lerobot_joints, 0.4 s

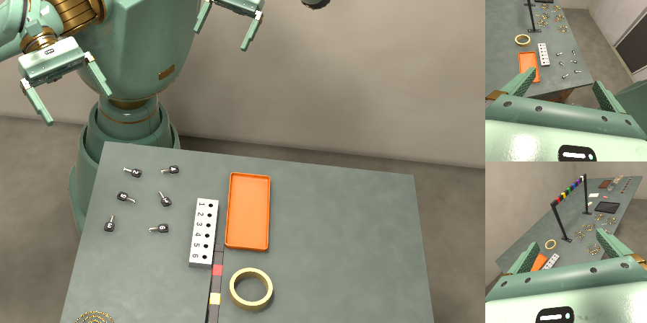R joints -42 69 100 141 -133 93 12, 366 -462 414, 91 -17 -38, -20 -98 -4, 110. L joints 74 28 -45 141 102 -93 -127, 339 -21 313, 22 -80 -56, -97 -25 -3, 110. Torso joints 318. Camera 1117 -1028 1346, -36 55 -75, 76 64 11
{"right_j1.pos": -41.5, "right_j2.pos": 68.8, "right_j3.pos": 99.8, "right_j4.pos": 140.7, "right_j5.pos": -132.7, "right_j6.pos": 93.5, "right_j7.pos": 11.9, "right_grip.pos": 100, "left_j1.pos": 74.0, "left_j2.pos": 27.6, "left_j3.pos": -44.9, "left_j4.pos": 140.7, "left_j5.pos": 101.9, "left_j6.pos": -93.1, "left_j7.pos": -126.8, "left_grip.pos": 100, "t1.pos": 318.1}

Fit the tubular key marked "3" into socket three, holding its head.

{"right_j1.pos": -42.6, "right_j2.pos": 69.7, "right_j3.pos": 99.6, "right_j4.pos": 140.7, "right_j5.pos": -133.6, "right_j6.pos": 96.3, "right_j7.pos": 13.5, "right_grip.pos": 50, "left_j1.pos": 73.9, "left_j2.pos": 27.6, "left_j3.pos": -44.9, "left_j4.pos": 140.7, "left_j5.pos": 101.8, "left_j6.pos": -93.0, "left_j7.pos": -126.9, "left_grip.pos": 100, "t1.pos": 318.1}
